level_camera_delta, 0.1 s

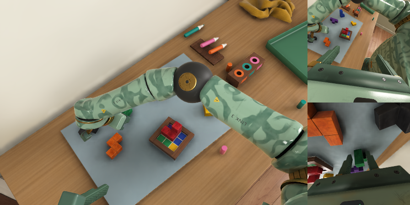R -124 807 435, 26 87 42, -85 0 53, 40. L -56 502 81, 51 67 54, 79 -11 -60, 110. Base. Camera 848, -1 86 52, 100 2 0

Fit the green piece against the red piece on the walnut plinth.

R502510502500500500500 L500500500 B500500500
